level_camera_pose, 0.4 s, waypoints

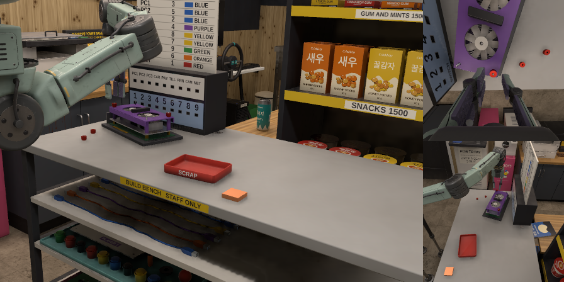R -298 282 1452, 0 100 0, -60 0 -80, 31. Base. Camera 400, 1 29 96, 100 -4 0
R425570613500600500440500420031 B500500500

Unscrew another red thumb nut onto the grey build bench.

R425576613500600500424500435031
